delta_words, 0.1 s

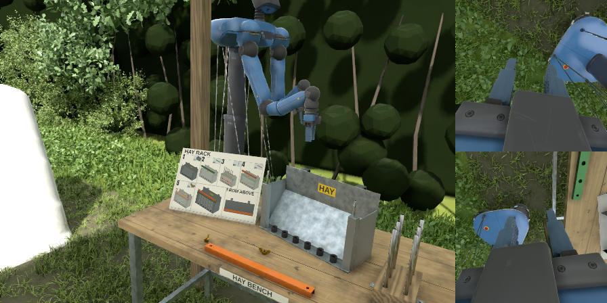R 429 371 1685, 3 100 -4, -51 -1 -86, 43. L 499 355 2094, 10 97 -22, -95 15 26, 43. Base. Camera 687, 1 26 97, 100 -3 0

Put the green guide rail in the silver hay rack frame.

R right 0 L right 0 B514500488
